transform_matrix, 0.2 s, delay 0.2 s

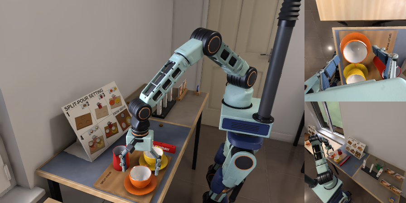R 381 468 96, 1 -1 -100, 98 20 1, 120. Base. Camera 115 1127 734, 29 -86 -42, -95 -32 1
matrix: -0.195 0.981 0.012 0.381 0.981 0.195 -0.010 0.468 -0.013 0.010 -1.000 0.096; gripper: 0.120
base: 0.000 0.000 0.000

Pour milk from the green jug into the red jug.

matrix: -0.186 0.982 0.012 0.381 0.982 0.187 -0.010 0.468 -0.012 0.010 -1.000 0.133
